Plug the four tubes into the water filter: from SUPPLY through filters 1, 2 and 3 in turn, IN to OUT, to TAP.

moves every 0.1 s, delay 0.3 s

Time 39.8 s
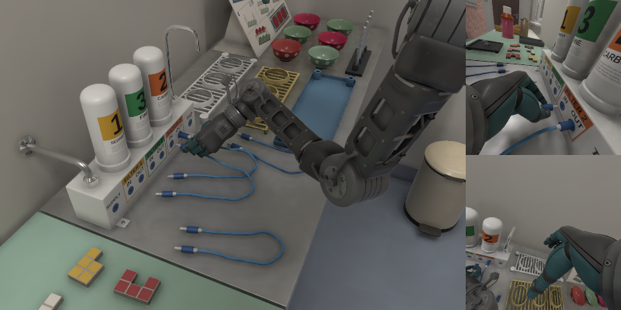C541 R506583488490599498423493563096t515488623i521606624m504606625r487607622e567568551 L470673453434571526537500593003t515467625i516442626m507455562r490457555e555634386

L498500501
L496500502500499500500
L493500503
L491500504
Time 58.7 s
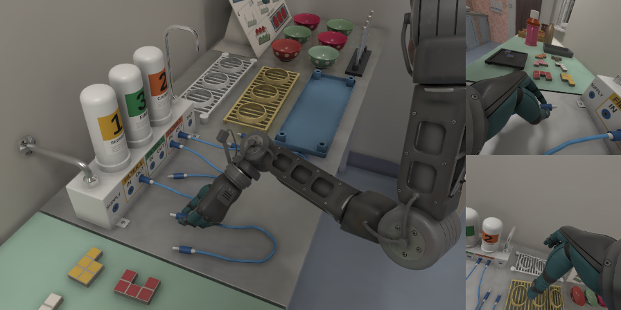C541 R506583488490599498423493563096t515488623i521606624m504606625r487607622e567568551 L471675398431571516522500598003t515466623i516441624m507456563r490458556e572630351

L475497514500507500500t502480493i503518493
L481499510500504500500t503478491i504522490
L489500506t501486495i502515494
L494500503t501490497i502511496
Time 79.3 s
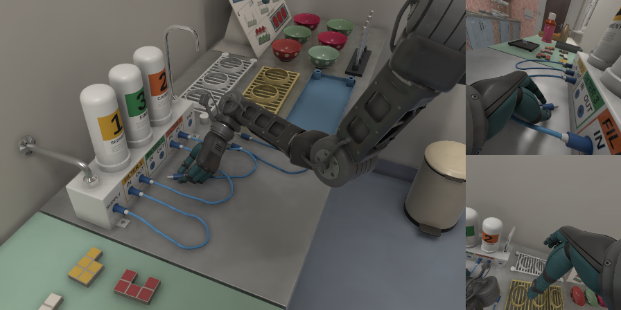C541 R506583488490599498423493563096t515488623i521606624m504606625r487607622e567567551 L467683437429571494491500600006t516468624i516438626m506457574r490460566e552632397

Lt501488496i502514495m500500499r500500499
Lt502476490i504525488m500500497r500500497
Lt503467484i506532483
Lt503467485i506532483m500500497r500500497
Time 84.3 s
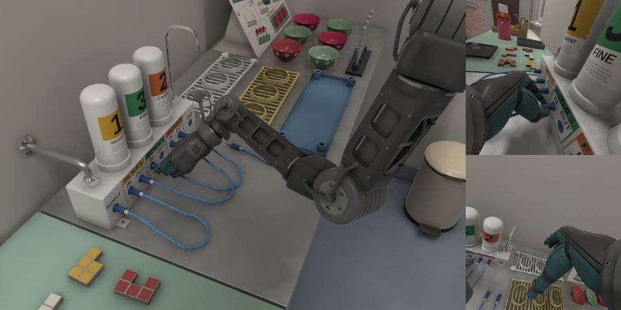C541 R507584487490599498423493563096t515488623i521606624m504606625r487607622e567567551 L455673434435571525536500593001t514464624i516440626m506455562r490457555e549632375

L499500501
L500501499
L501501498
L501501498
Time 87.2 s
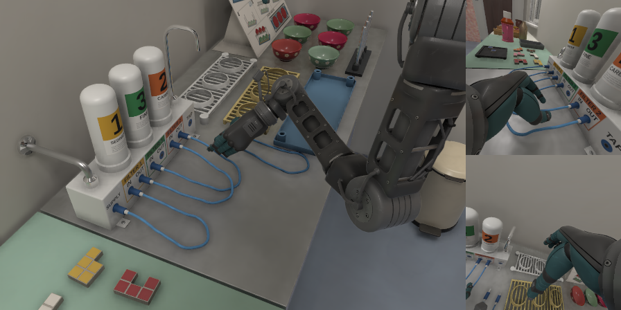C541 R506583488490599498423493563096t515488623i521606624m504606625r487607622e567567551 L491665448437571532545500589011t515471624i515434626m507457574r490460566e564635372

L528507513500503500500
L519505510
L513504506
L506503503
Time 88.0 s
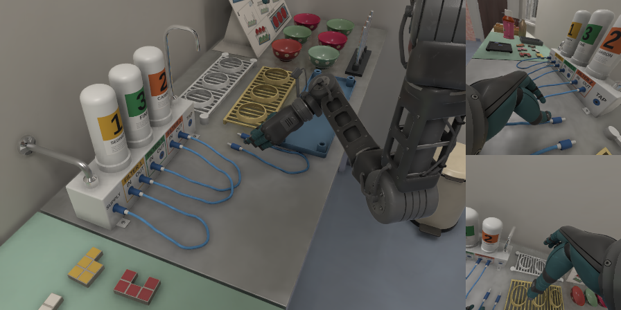C541 R506583488490599498423493563096t515488623i521606624m504606625r487607622e567567551 L512669459439571535550500587011t515471624i515434626m507457574r490460566e574636376

L495506504500501500500
L490512508500502500500
L486518512500502500500
L485522513500502499500e488501512
L488522511e489500511
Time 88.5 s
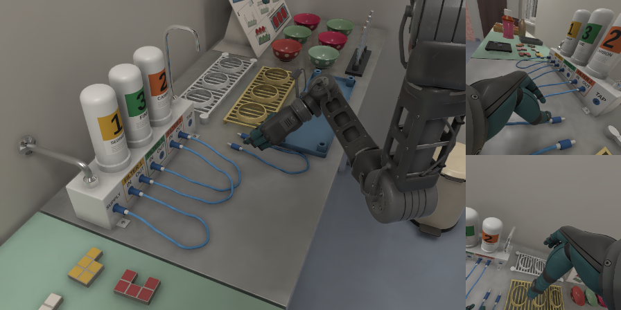C541 R506583488490599498423493563096t515488623i521606624m504606625r487607622e567567551 L511670459439571536551500586011t515471624i515434626m507457574r490460566e574636377

L491519507
L496516503
L498511502
L499506501
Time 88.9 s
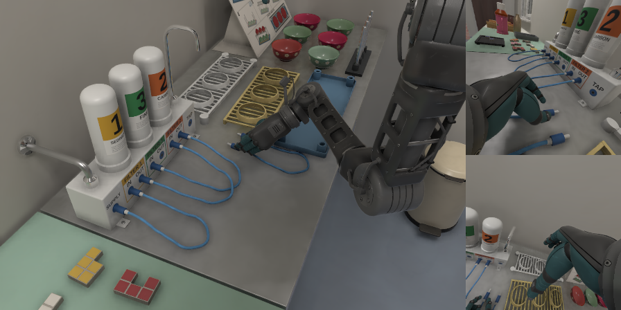C541 R506583488490599498423493563096t515488623i521606624m504606625r487607622e567568551 L505678464440571537553500585011t515471624i515434626m507457574r490460566e569636382

hold
hold
Lt500496500i501506500
hold
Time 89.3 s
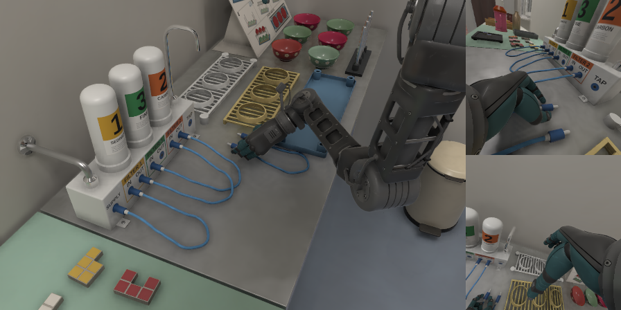C541 R506583488490599498423493563096t515488623i521606624m504606625r487607622e567567551 L504683465440571537553500585010t515471624i515435626m507457574r490460566e569636384

L500502500i500507499
L501501500t499496500i500507499
L501501500500500500500t499500500i500502499
Lt500488496i502513495m500500498r500500499
Lt502475490i505524489m500500497r500500497
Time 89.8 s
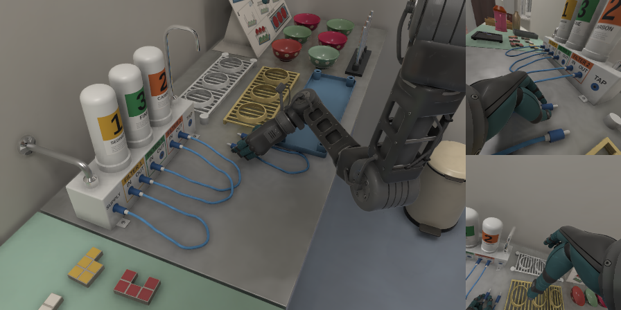C541 R506583488490599498423493563096t515488623i521606624m504606625r487607622e567568551 L503683465440571537553500585005t516469624i516439626m507457574r490460566e569636384

Lt503467485i506531484
Lt501475490i504524489m500500497r500500497
Lt500484494i503516494m500500497r500500497
Lt500486495i502513495m500500497
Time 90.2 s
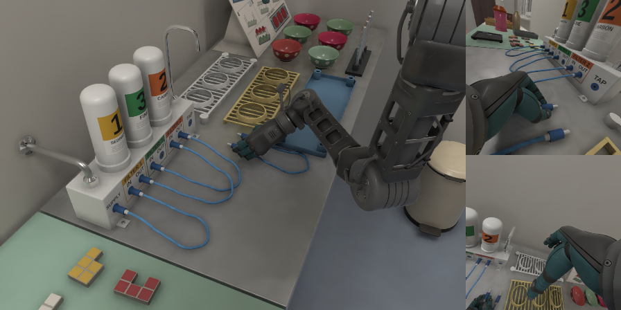C541 R506583488490599498423493563096t515488623i521606624m504606625r487607622e567567551 L504683466440571537553500585003t516467624i516442625m507456573r490460565e569636384

Li500514495m500500497r500500497
L500499499m500500497r500499497
L499494499
L497486498t501487496m500500497r500499498
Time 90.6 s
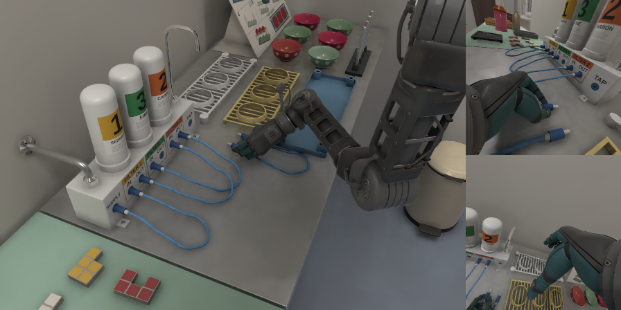C541 R506583488490599498423493563096t515488623i521606624m504606625r487607622e567567551 L504683465440571537553500585002t516467624i517442625m507456569r490460561e569636384

L494476496500499500500
L490470494500497500500m500500497r500499498
L483470489500496500500e492500495
L476473483500496501500e488499492
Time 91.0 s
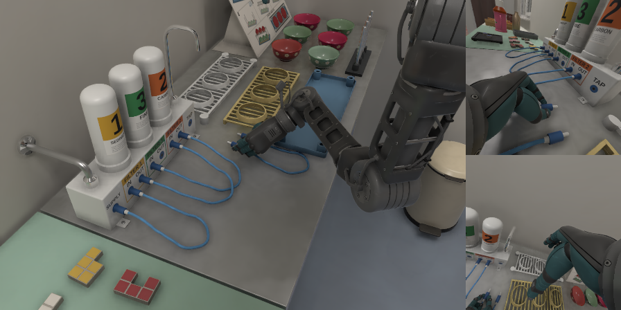C541 R506583488490599498423493563096t515488623i521606624m504606625r487607622e567567551 L503680465440571537553500585003t516467624i516441625m507456566r490459558e569636383

L469482477500495501500m500499499r500499500e487499490
L466492475500495500500
L465496475500495500500
L465496475500495500500
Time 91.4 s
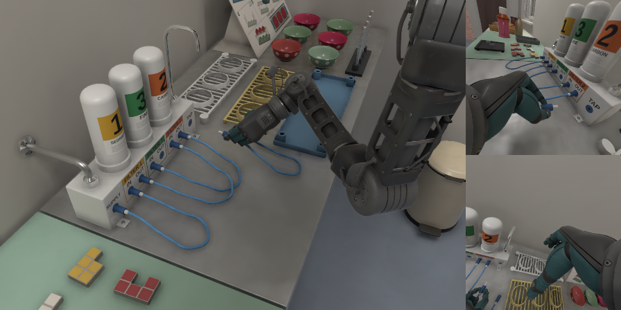C541 R506583488490599498423493563096t515488623i521606624m504606625r487607622e567568551 L496668460438571534548500587003t515467624i516442625m507456563r490458556e566636381

L465497474500495500500
L467500475500496500500e485496491
L473508482500496500500e487497495
L480516489500497500500
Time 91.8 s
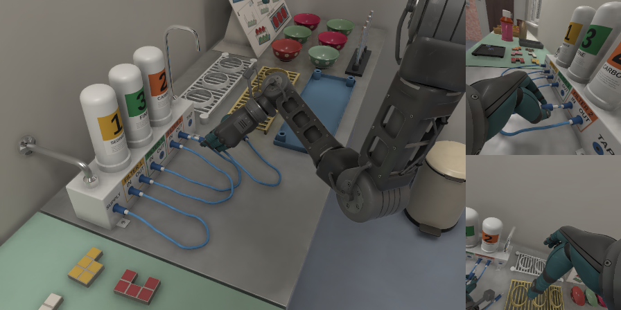C541 R506583488490599498423493563096t515488623i521606624m504606625r487607622e567568551 L481665449436571530542500591003t515467624i516442625m507455563r490457556e561635377

L487518497500498500500
L491514502
L494508503
L496503502
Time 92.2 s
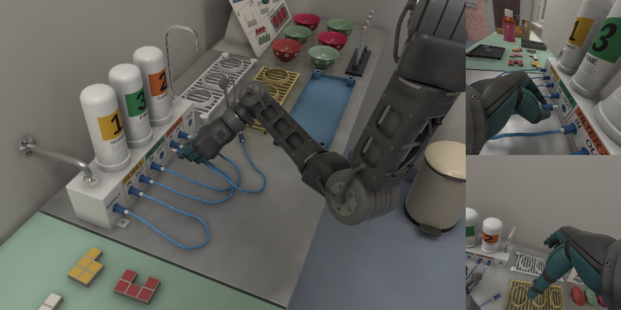C541 R506583488490599498423493563096t515488623i521606624m504606625r487607622e567568551 L469669441434571526536500593003t516467624i516442625m507455563r490457556e556634375

L498500501
hold
L499500501
hold
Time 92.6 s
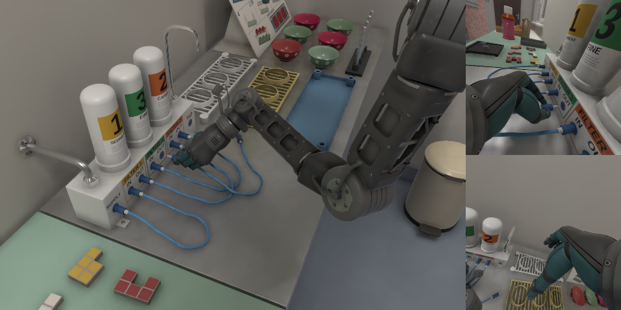C541 R506583488490599498423493563096t515488623i521606624m504606625r487607622e567568551 L466673441434571525536500593003t516467624i516442625m507455563r490457556e554634377

hold
hold
hold
hold
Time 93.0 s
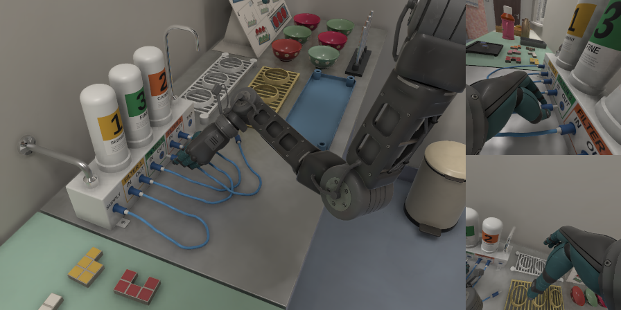C541 R506583488490599498423493563096t515488623i521606624m504606625r487607622e567568551 L465673442434571525536500593003t516467624i516442625m507455563r490457556e554634378

hold
hold
hold
hold
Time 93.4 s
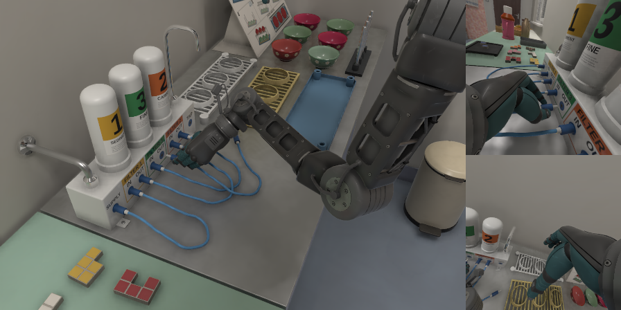C541 R506583488490599498423493563096t515488623i521606624m504606625r487607622e567568551 L465673442434571525536500593003t516467624i516442625m507455563r490457556e554634378

hold
hold
hold
hold
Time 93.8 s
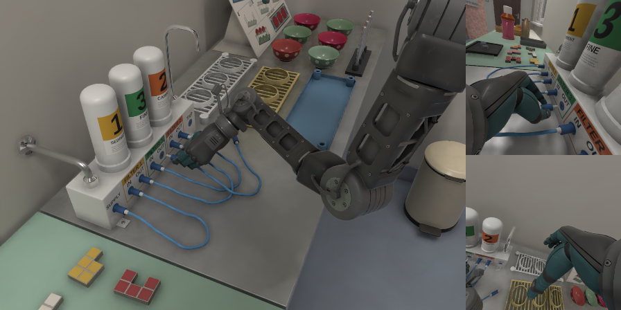C541 R506583488490599498423493563096t515488623i521606624m504606625r487607622e567568551 L465673442434571525536500593003t516467624i516442625m507455563r490457556e554634378

hold
hold
hold
hold
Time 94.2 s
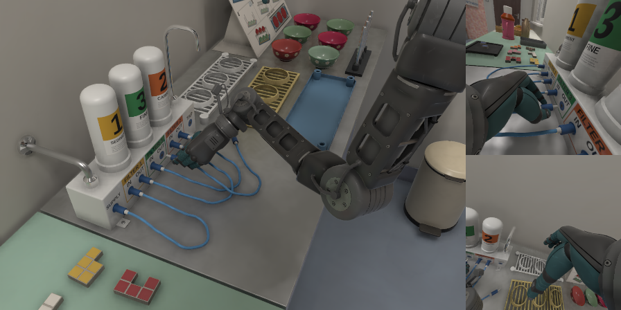C541 R506583488490599498423493563096t515488623i521606624m504606625r487607622e567568551 L465673442434571525536500593003t516467624i516442625m507455563r490457556e554634378

hold
hold
hold
hold
hold
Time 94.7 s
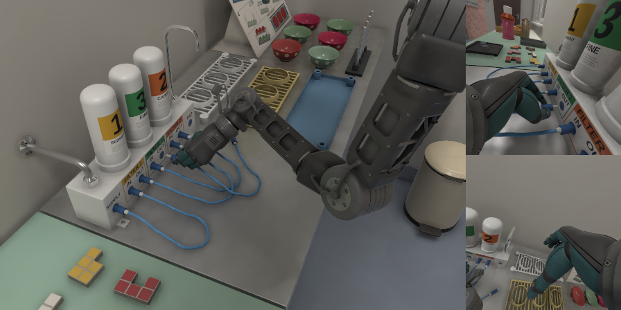C541 R506583488490599498423493563096t515488623i521606624m504606625r487607622e567568551 L465673442434571525536500593003t516467624i516442625m507455563r490457556e554634378

L498500500500501499500
L496500501499502499500
L493500502
L491500504
L491500504
L493499503t502486495
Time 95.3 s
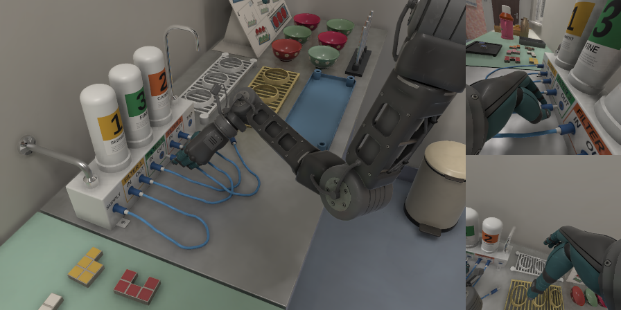C541 R506583488490599498423493563096t515488623i521606624m504606625r487607622e567568551 L464673442435572526537500593003t516467624i516442625m507455563r490457556e553634378

L495500502
L495500503t502484495i503515494
L495499503t503481493i504519492
L495499503t503478492i504522491
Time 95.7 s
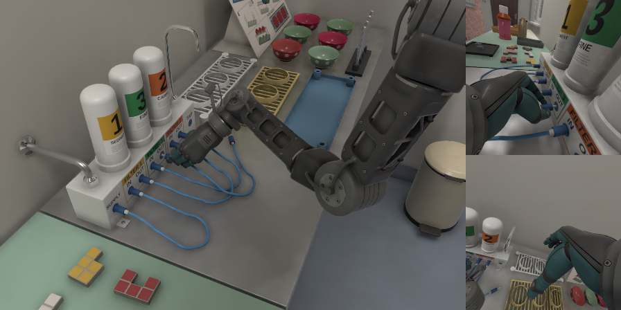C541 R506583488490599498423493563096t515488623i521606624m504606625r487607622e567568551 L461673443435572526537500593003t516467624i516442625m507455563r490457556e551633380

L497500503t503475490i504525488
L497499504t503473488i503528486
L497499504t504470486i505531484
L496499504
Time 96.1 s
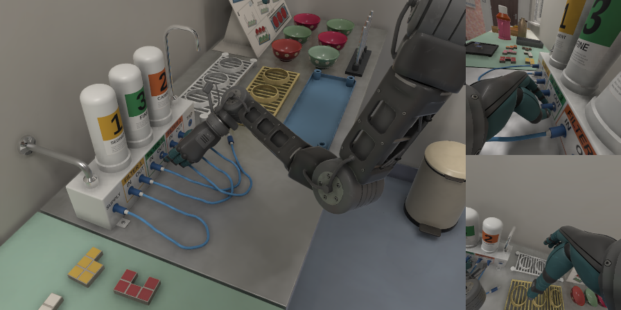C541 R506583488490599498423493563096t515488623i521606624m504606625r487607622e567568551 L460673443435572525537501593002t516466623i518442626m507455563r490457556e551633381

L494499505
L493498506
L491497508
L490497509
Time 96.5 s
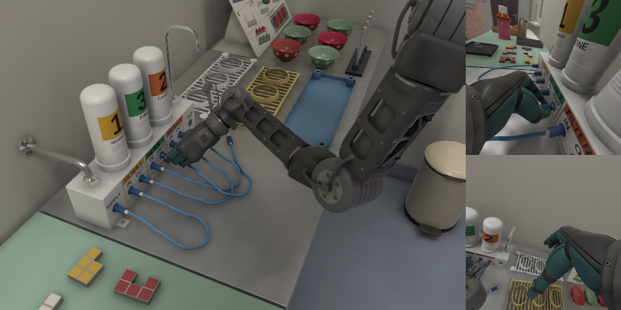C541 R506583488490599498423493563096t515488623i521606624m504606625r487607622e567568551 L460673444435572525537501593002t515465623i516441625m507455563r490457556e550633382

L492497509
L495498508
L497499505t505472487i507533483
L499500501e499500494
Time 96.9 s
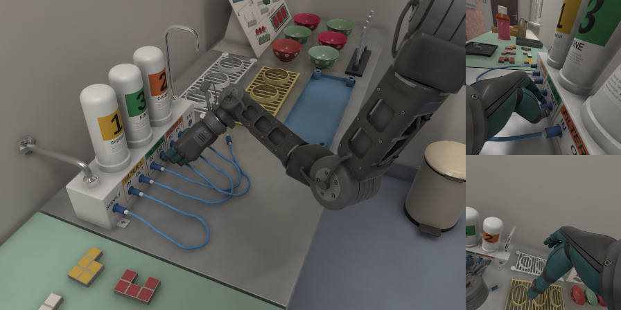C541 R506584488490599498423493563096t515488623i521606624m504606625r487607622e567568551 L458673445435572525537501593001t514464623i516441625m507455563r490457556e549633383

L501500499
L502501498501501500500
hold
Lt503474489i506529486r500500499
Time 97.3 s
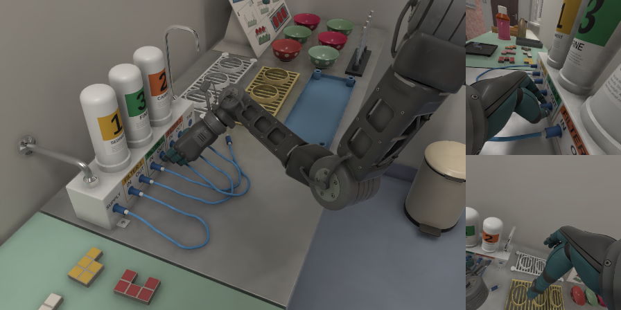C541 R506583488490599498423493563096t515488623i521606624m504606625r487607622e567568551 L458673445435572525537501593001t515464623i516441626m507455563r490457556e549633382

Lt502473488i506530485
Lt503471486i507532483
Lt502478491i505525489
Lt500492497i501509497
Lt500501500i500499500
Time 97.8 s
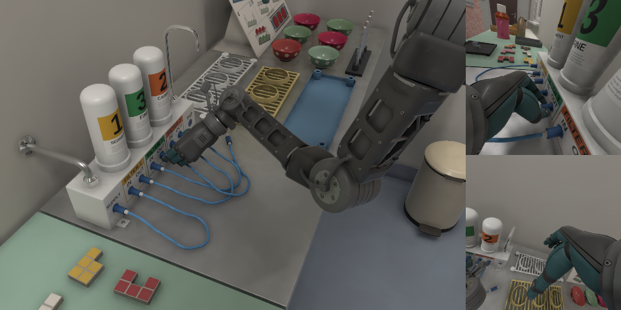C541 R506583488490599498423493563096t515488623i521606624m504606625r487607622e567568551 L459673444435572526538500593002t515465623i516441625m507455563r490457555e549633381

Lt500503500i500497500
Lt500504500i499495500
L500500500
Lm500500501r500500501
Li500499500m500500502r500501505
L500499500t500501501m500501507
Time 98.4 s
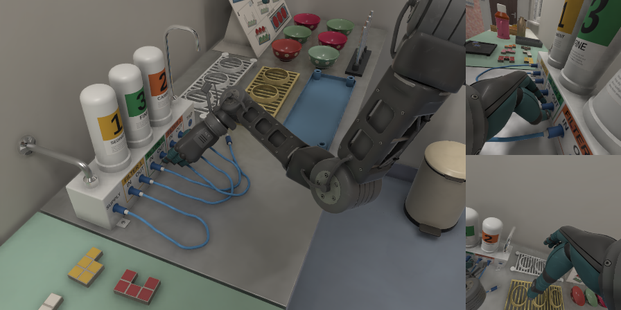C541 R506583488490599498423493563096t515488623i521606624m504606625r487607622e567568551 L459673444435572526538500593008t515469623i515437626m507455563r490457555e550633381

L504492499500501500500m499501505r500501505
L509485498500503500500t500501501m499502505r500501505
L515484499500509500500m500502504r500501505
L520486502500515500500m500501504r500501504
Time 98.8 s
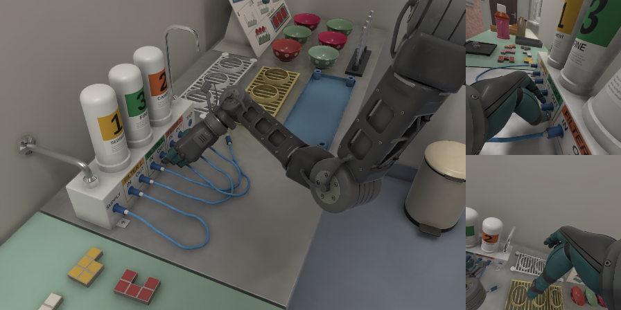C541 R506583488490599498423493563096t515488623i521606624m504606625r487607622e567568551 L459672444435572526538500593010t515471624i515435626m507456567r490458560e550633381

L523489506500518501500
L524493510500518501500e504496471
L524497512500519500500m500499501
L523499512500519500500m500499501
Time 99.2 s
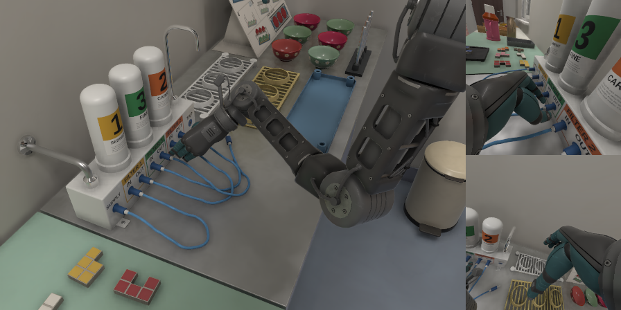C541 R506583488490599498423493563096t515488623i521606624m504606625r487607622e567568551 L466666445441572537552500585010t515472625i515435626m507458572r490459565e553633373

L524500512500519500500m500499501
L524501513500519500500m500499502
L523502513500519500500
L523503513500519500500e495492480
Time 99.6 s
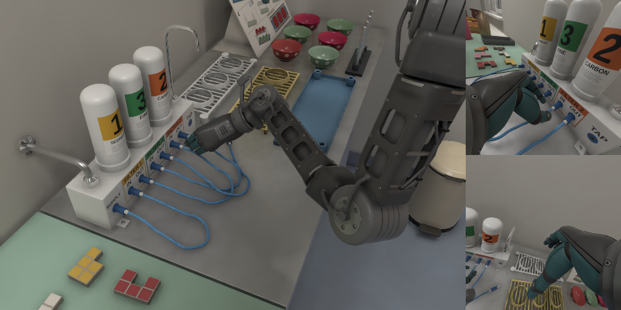C541 R506583488490599498423493563096t515488623i521606624m504606625r487607622e567567551 L477664450453571552574500567010t515472625i515435626m506457573r490459566e554631361

L522504513501518500500e493491482
L521504512501517500500e493491485
L519505511500516500500
L515506508500513500500
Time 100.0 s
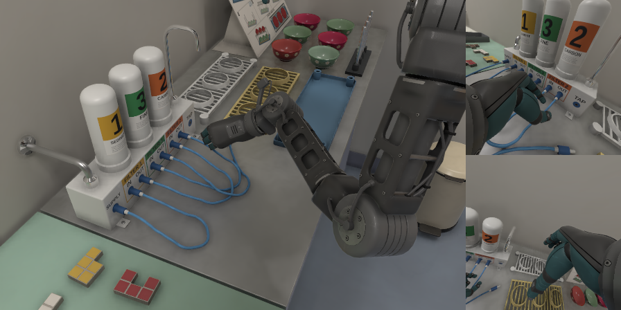C541 R506583488490599498423493563096t515488623i521606624m504606625r487607622e567568551 L488665457469571563590500544011t515472625i515435626m507456575r490459566e554628352

L510505506500509500500
L507503504500506500500
L504502503500503500500
hold
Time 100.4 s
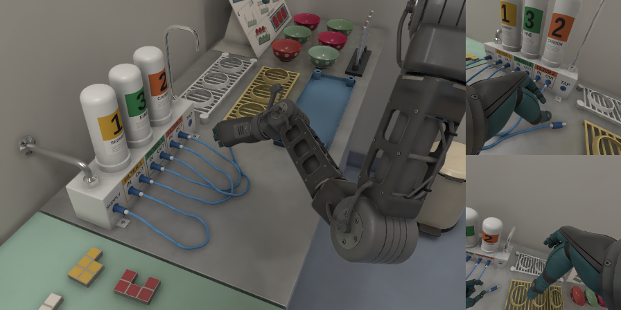C541 R506583488490599498423493563096t515488623i521606624m504606625r487607622e567567551 L496668461483571568597500524011t515472625i515435626m507456575r490459566e552625347

hold
L499500500
hold
hold
L500507505500501500500
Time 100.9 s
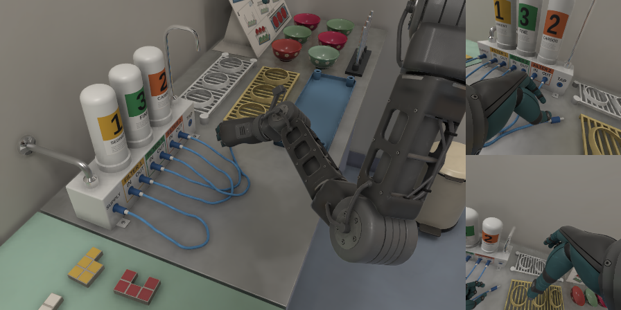C541 R506583488490599498423493563096t515488623i521606624m504606625r487607622e567567551 L497668462486571569598500520011t515472625i515435626m507456575r490459566e551625346

L500514511
L499519516500502500500
L499522518
L499522514e500507516
L500520509e500505512
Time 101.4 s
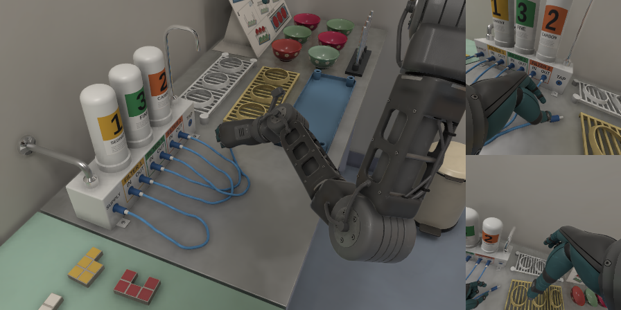C541 R506583488490599498423493563096t515488623i521606624m504606625r487607622e567567551 L497671464486571569598500519011t515472625i515435626m507456575r490459566e551626349

L499515505
L499510503
L500505502
L500502500
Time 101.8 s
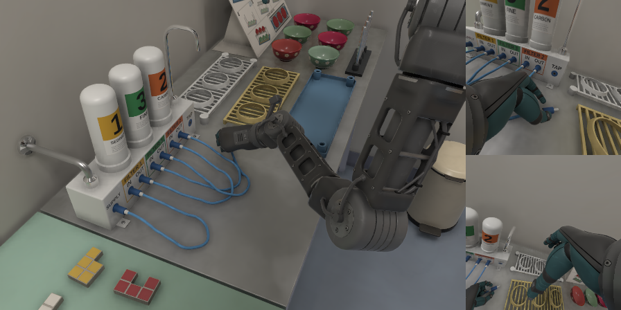C541 R506583488490599498423493563096t515488623i521606624m504606625r487607622e567568551 L497681470487571569598500518011t515472625i515435626m507456575r490459566e552629356

Lt499500500
hold
Lt499495500i501506500
hold
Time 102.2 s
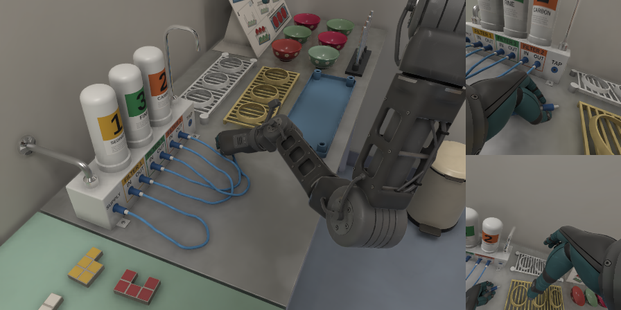C541 R506583488490599498423493563096t515488623i521606624m504606625r487607622e567567551 L497683471487571569598500518011t516471625i515435626m507456575r490459566e552630357

Lt499494500i500506500
Lt498494500i500506500
Lt499493498i501508498m500500499
L500502500t501480493i504519492m500500497r500500498
L500502500t502469485i506529484r500500497
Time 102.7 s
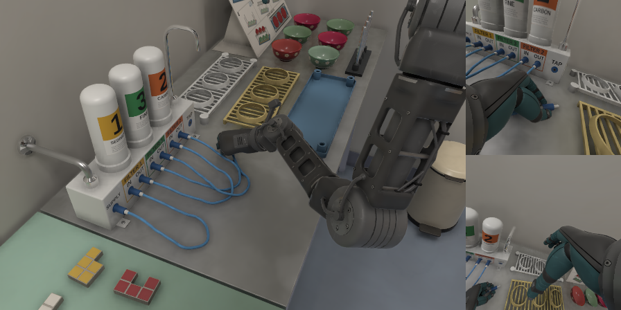C541 R506583488490599498423493563096t515488623i521606624m504606625r487607622e567568551 L497683471488571569598500518005t516468625i516440626m507456575r490459566e552630357

Lt503466484i506531483m500500497
Lt503466484i505532483m500500497r500500497
Lm500500497r500500497
Lm500500497
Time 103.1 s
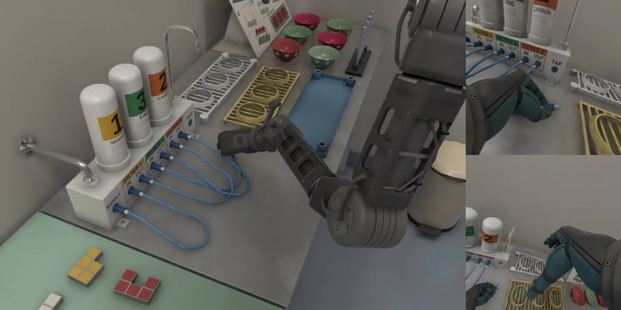C541 R506583488490599498423493563096t515488623i521606624m504606625r487607622e567568551 L497683471488571569598500518002t517466624i517442625m507456572r490459563e552630357

Lm500500497r500499497
hold
L499497500500498500500t502466484m500500497r500499497
L499493500500496500500
L499490501500492500500t503469486i506529485m500500497r500499498
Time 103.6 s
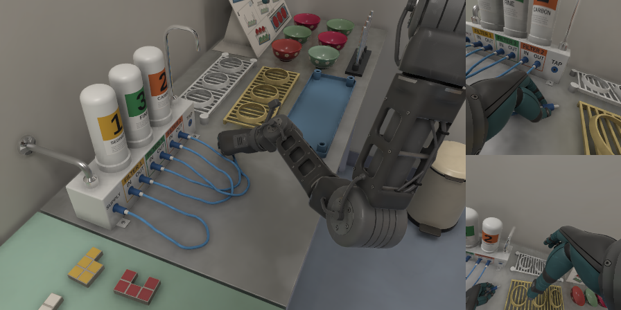C541 R506583488490599498423493563096t515488623i521606624m504606625r487607622e567568551 L497683471488571569598500518002t517466624i516442625m507456568r490459560e552630357

L499490501500487500500t502477491i504522491m500500497r500499498
L499491502501484500500t502484495i503515495e515508519
L498491503501482500500m500499498r500499499e514508523
L496491502500481500500i502516494e514507526
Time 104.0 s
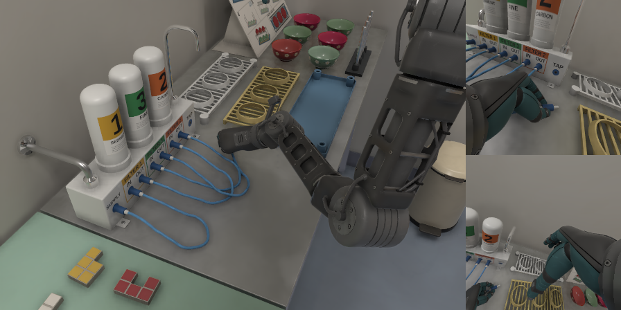C541 R506583488490599498423493563096t515488623i521606624m504606625r487607622e567568551 L496681471483571568597500524002t515466624i516442625m507456565r490458557e554631359

L496491503500482500500t503484495m500499500e513506528
L495493503500482500500e511505530
L494494503500482500500e508504532
L492495503500482500500
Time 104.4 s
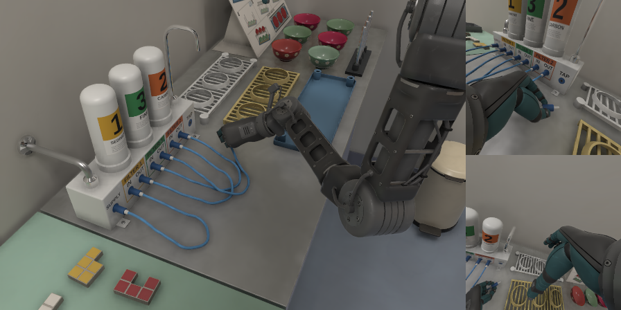C541 R506583488490599498423493563096t515488623i521606624m504606625r487607622e567567551 L495677472466571562588500548003t514466625i517442626m507455562r490457555e561634368

L492496504500482500500
L492497504500481500500t504483494
L491498504500481500500e493496534
L491498505500482500500e484493531
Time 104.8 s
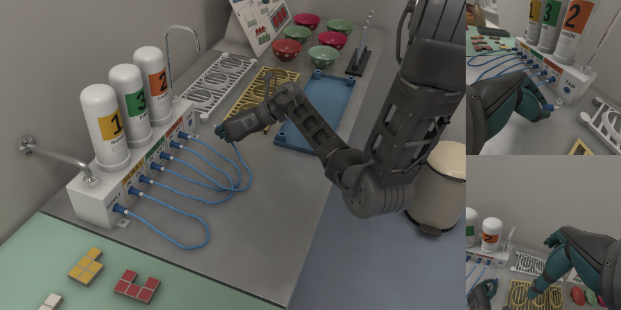C541 R506583488490599498423493563096t515488623i521606624m504606625r487607622e567568551 L492674473451571551572500570003t515467625i516442626m507455562r490457555e565636381

L490498505500483500500e481492530
L492499505500484499500e481491528
L493499505500485499500e482490525
L492499504500489500500e485491520
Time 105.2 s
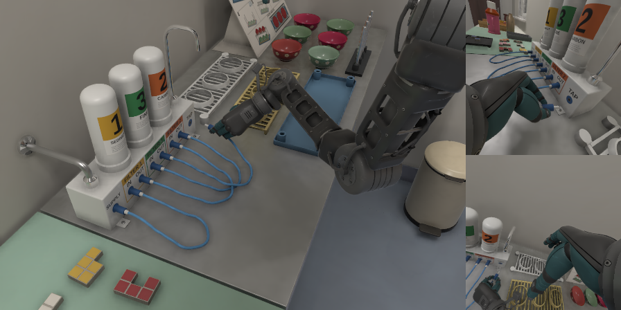C541 R506583488490599499423493563096t515488623i521606624m504606625r487607622e567567551 L487673474438570535550500587003t515467624i516442626m507455562r490457555e562634396

L491499504500494500500e487492513
L493500503e489495507
L495500502e491497503
L497500501e492498500
